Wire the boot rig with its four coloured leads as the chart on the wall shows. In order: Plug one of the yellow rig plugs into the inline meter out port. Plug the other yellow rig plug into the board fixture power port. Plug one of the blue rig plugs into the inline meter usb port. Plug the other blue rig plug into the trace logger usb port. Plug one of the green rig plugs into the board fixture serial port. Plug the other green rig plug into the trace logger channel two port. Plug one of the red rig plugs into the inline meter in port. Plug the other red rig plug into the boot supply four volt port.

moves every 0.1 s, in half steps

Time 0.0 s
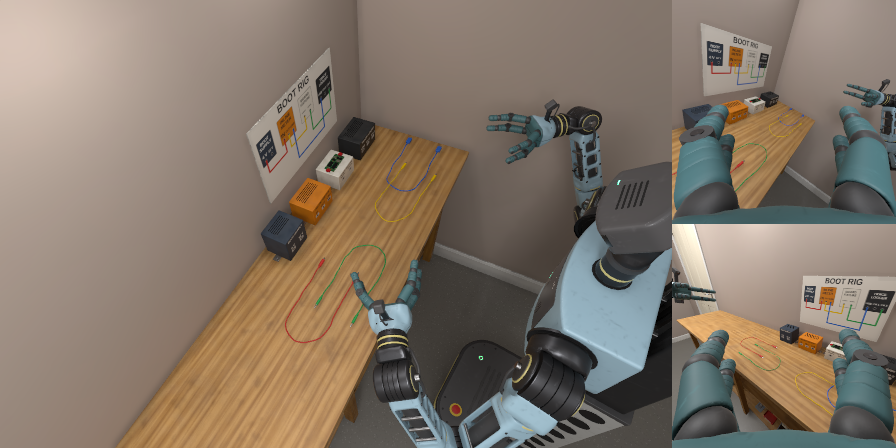C553 R602685455402507483483499599112t519434631i519566631m481566631r481434631e677745428 L517685352499507600596471503112t519566631i519434631m481434631r481566631e551745274

R502500499t500501500i500499500m500499500r500501500 L502500499
R501506494502498499500t500512500i500488500m500488500r500512500
R497516488502494496500
R492536477503488491500t500511500i500489500m500489500r500511500
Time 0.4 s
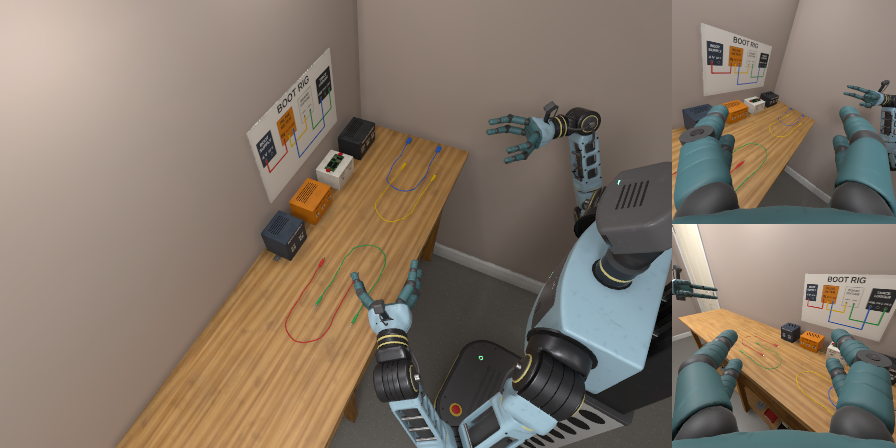C553 R601687454402509481481499598095t519445631i519556632m481556632r481444632e677745427 L517685352499507600596471503112t519566631i519434631m481434631r481566631e551745274

R487556466503482486500t500510499i500490499m500490499r500510499
R483572456505476482500t500511500i500490500m500490500r500510500
R479582451506474479500t500511500i500489500m500489500r500511500
R478584450507472478500t500512500i500489500m500489500r500511500
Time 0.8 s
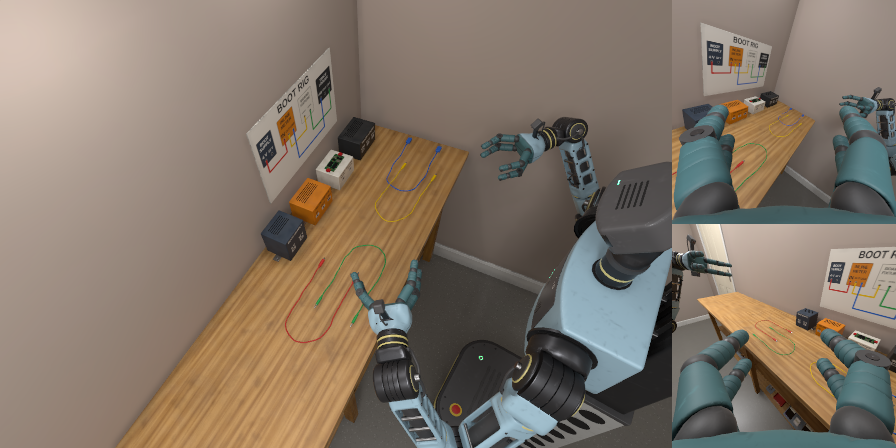C553 R598700446407520468467499595071t519457631i519545631m481545631r481455631e678747423 L517685352499507600596471503112t519566631i519434631m481434631r481566631e551745274

R481582450506472479500t500512500i500489500m500489500r500511500
R484568455505476482500t500512500i500489500m500489500r500511500
R488552467504484488500t500512500i500489500m500489500r500511500
R494532480503490491500t500512500i500488500m500488500r500512500
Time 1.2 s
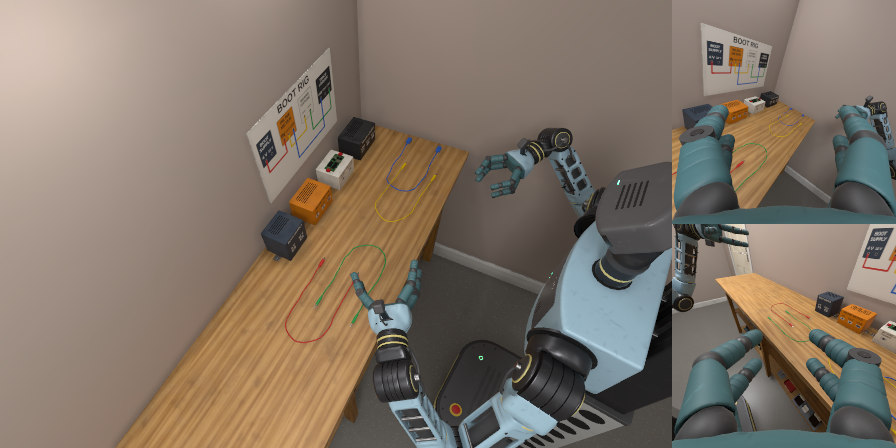C553 R595712439414529457455500589044t519472631i519532632m481532632r481468632e680747421 L517685352499507600596471503112t519566631i519434631m481434631r481566631e551745274

Rt500512500i500488500m500488500r500512500
Rt500506500i500487500m500487500r500513500
Rt500506500i500489500m500489500r500511500
Ri500494500m500494500r500506500
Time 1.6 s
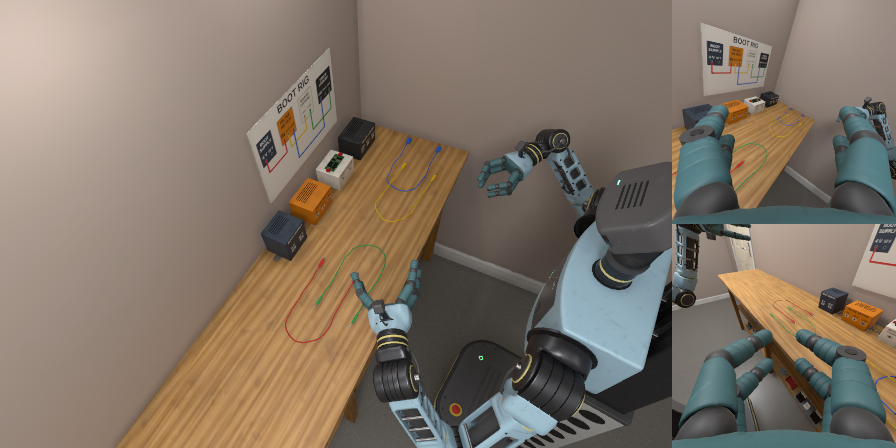C553 R595714438416531456454500589021t519482631i519519632m481519632r481481632e681747421 L517685352499507600596471503112t519566631i519434631m481434631r481566631e551745274

Rt500506498i500493497m500493497r500507497
Rt500515494i500480491m500480491r500520491
Rt500501500i500499500m500499500r500501500
R502498496t500496502
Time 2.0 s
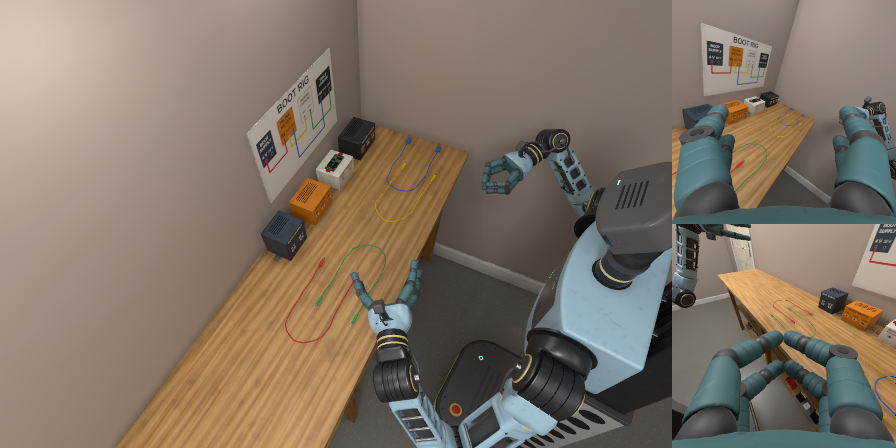C553 R595714438416531456454500589003t519490629i519509628m481509628r481491628e681747421 L517685352499507600596471503112t519566631i519434631m481434631r481566631e551745274

hold
hold
Rt500499500
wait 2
B501500499
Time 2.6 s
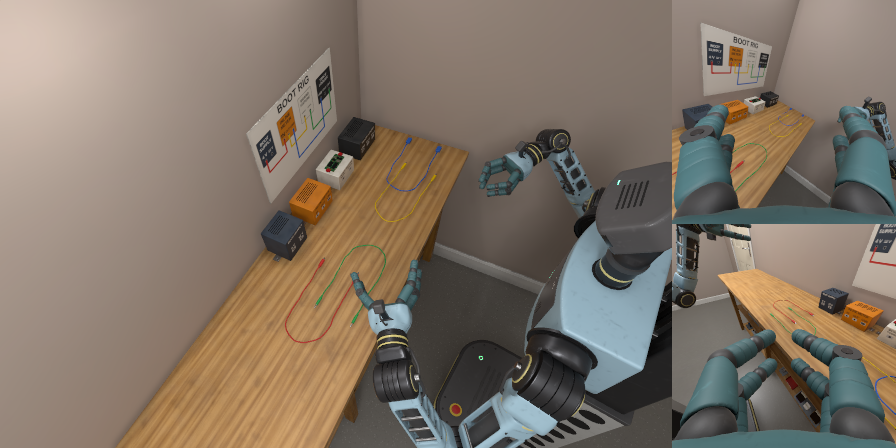C553 R595714438416531456454500589016t519484631i519516631m481516631r481484631e681747421 L517685352499507600596471503112t519566631i519434631m481434631r481566631e551745274

B504498491
B511495478
B518491464
B524487452
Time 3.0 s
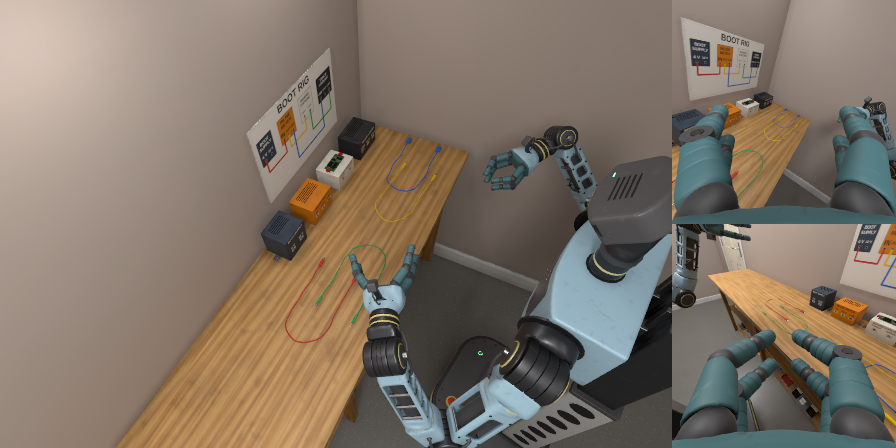C553 R600713446412531463461500592016t519484631i519516631m481516631r481484631e683747422 L515685366507507600596471495112t519566631i519434631m481434631r481566631e545745284

B529484442
B532483434
B534481429
B534481428
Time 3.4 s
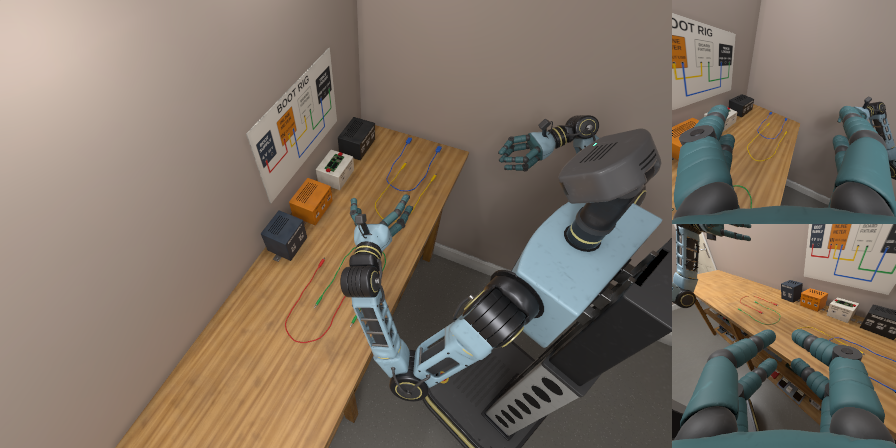C553 R617713466407531482481500598016t519484631i519516631m481516631r481484631e693747425 L517685406528507596593471475112t519566631i519434631m481434631r481566631e530745316

B534481430
B531483435
B528485443
B523488453
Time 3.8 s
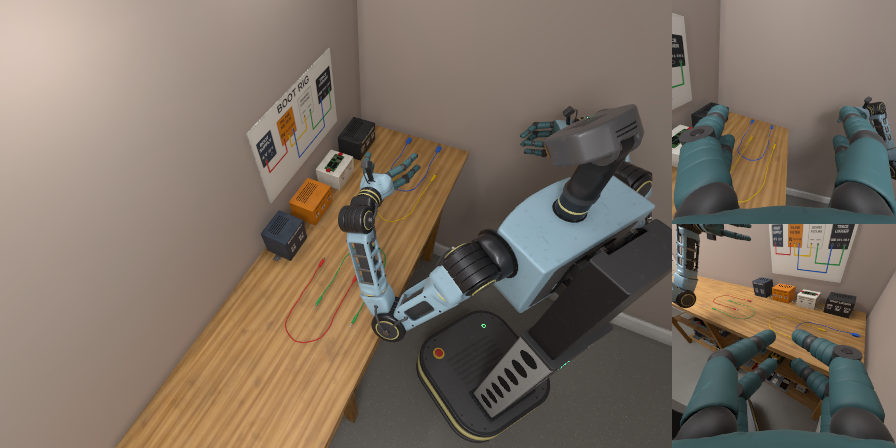C553 R636714481405531500500500600016t519484631i519516631m481516631r481484631e703747425 L527685441545507589586471458112t519566631i519434631m481434631r481566631e522745352

B517491466
L499498493 B510495480
hold
hold
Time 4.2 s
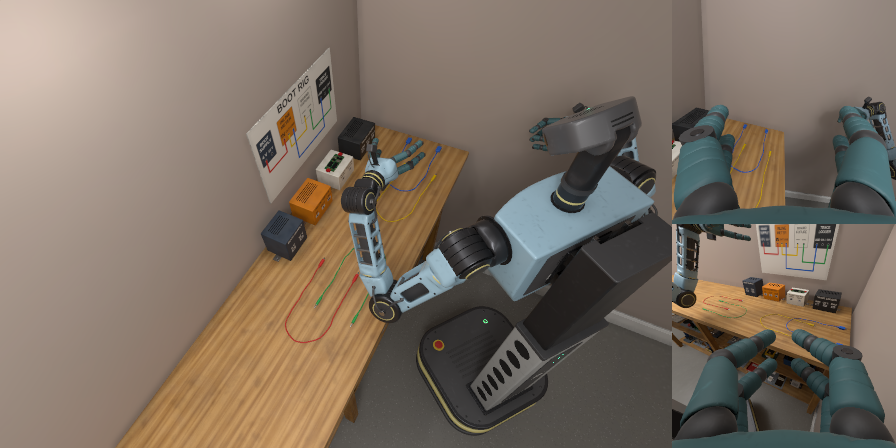C553 R641714484405531505505500600016t519484631i519516631m481516631r481484631e706747425 L531685449550507586584471454112t519566631i519434631m481434631r481566631e521745365

hold
hold
hold
hold
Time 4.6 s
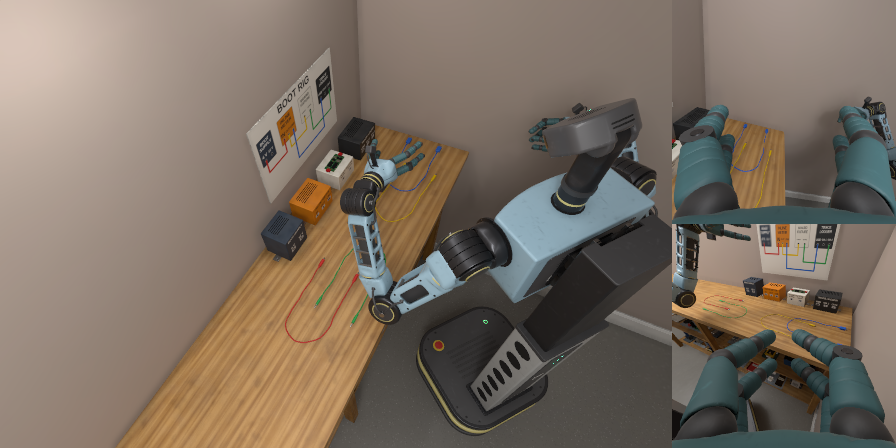C553 R641714484405531505505500600016t519484631i519516631m481516631r481484631e706747425 L530685449550507586584471454112t519566631i519434631m481434631r481566631e521745364

hold
hold
hold
hold
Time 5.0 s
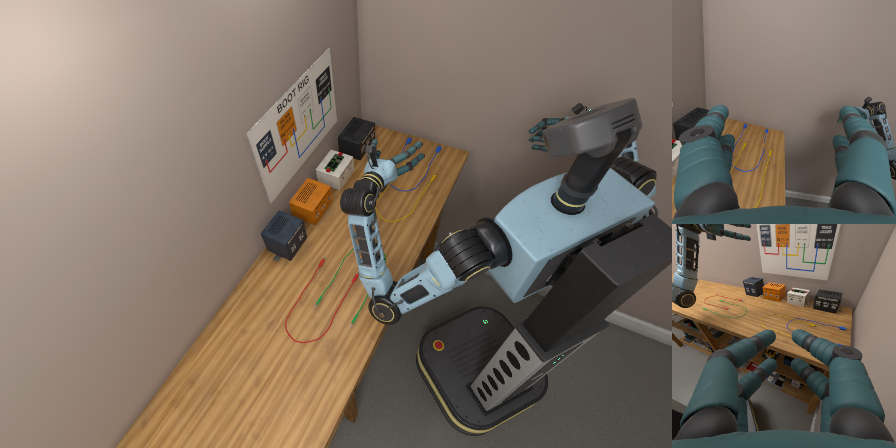C553 R641713484405531505505500600016t519484631i519516631m481516631r481484631e706747425 L530685449550507587584471454112t519566631i519434631m481434631r481566631e521745364

L506490501501504489500t500498500i500503500m500503500r500497500
L512478503502508479500t500488500i500512500m500512500r500488500
L518458504502514459500t500488500i500512500m500512500r500488500
L523440507503522439500t500489500i500511500m500511500r500489500
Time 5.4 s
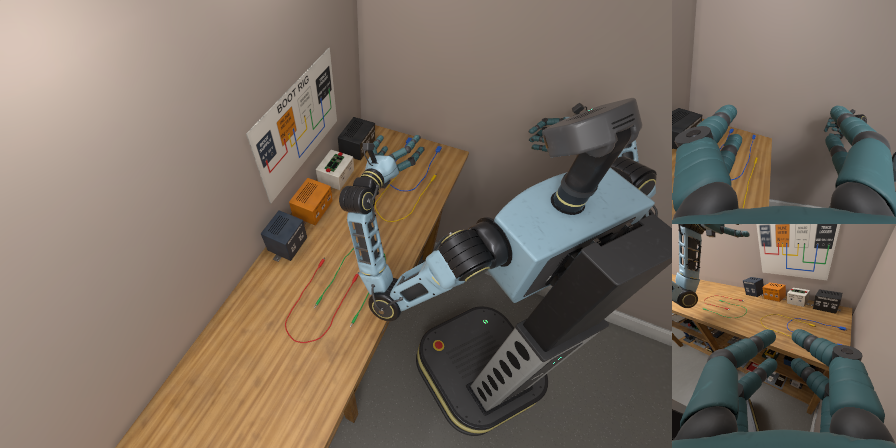C553 R641713484405531505505500600016t519484631i519516631m481516631r481484631e706747425 L532680450555498583575458449095t519555631i519444631m481444631r481556631e521745367

L522424509499530420500t500489500i500511500m500511500r500489500
L520414510495536409500t500489500i500511500m500511500r500489500
L510412507492542403500t500489500i500511500m500511500r500489500
L501414507490544402500t500489500i500511500m500511500r500489500
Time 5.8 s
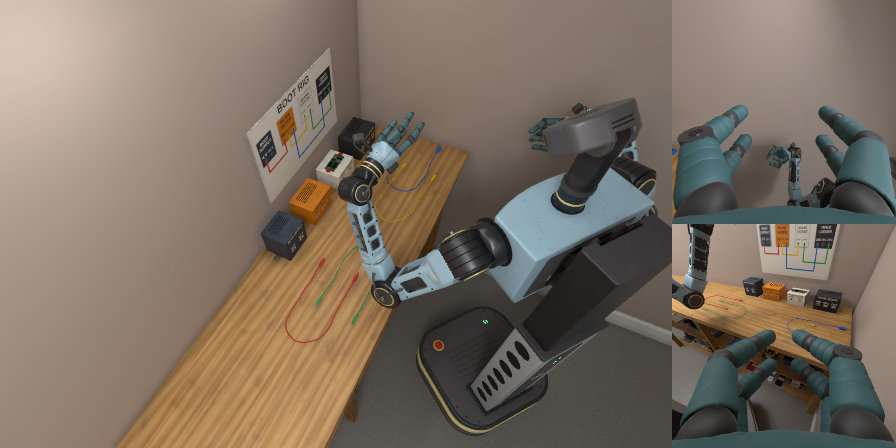C553 R641714484405531505505500600016t519484631i519516631m481516631r481484631e706747425 L536664452563467571529426439070t519542631i519456631m481456631r481544631e523746376

L488420510485548402500t500489500i500511500m500511500r500489500
L480426515483550403500t500489500i500511500m500511500r500489500
L471434519479552405500t500488500i500512500m500512500r500488500e524500547
L462442524477552406500t500488500i500512500m500512500r500488500e522500542
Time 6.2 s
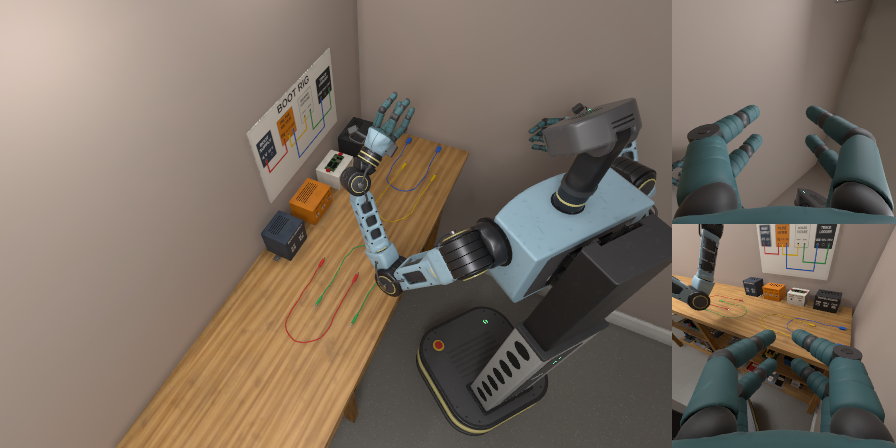C553 R641714484405531505505500600016t519484631i519516631m481516631r481484631e706747425 L531651455554439558464421450044t519529632i519469632m481469632r481531632e527746385

L457452530476554408500t500487500i500512500m500512500r500488500
L453462537474556407500t500494500i500513500m500513500r500487500
L449472546473556409500t500494499i500506499m500506499r500494499
L448480552472556411500t500496499i500506499m500506499r500494499
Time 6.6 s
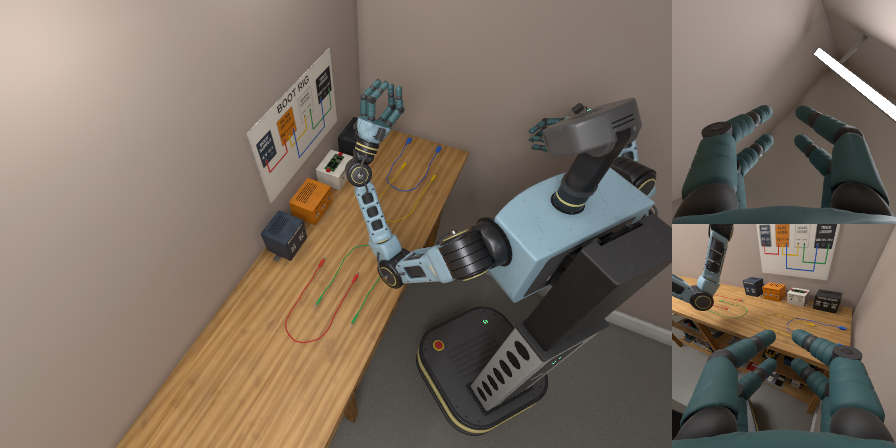C553 R641714484405531505505500600016t519484631i519516631m481516631r481484631e706747425 L522644462534423554414451484022t519519631i519480631m481480631r481520631e529745391

L448492561469556412500t500494499i500507498m500507498r500493498
L451504569469558412500t500486495i500520492m500520492r500480492
L453516575468558411500t500495499i500508498m500508498r500492498
L457526579468556411500t500503502i500497502m500497502r500503502
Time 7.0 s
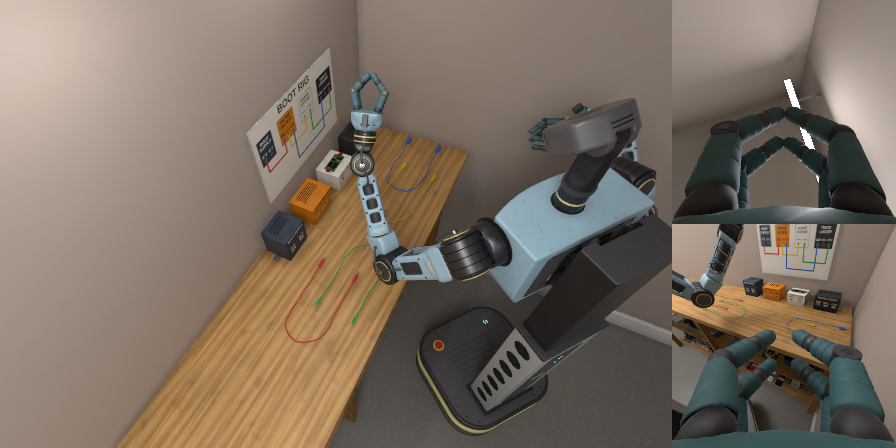C553 R641714484405531505505500600016t519484631i519516631m481516631r481484631e706747425 L513644475512421560403503523000t519509629i519493627m481492627r481508627e526743392

L463538585465554412500t500508503
L470550590465552412500
L478562591463552411500t500502500
L486572593461550410500
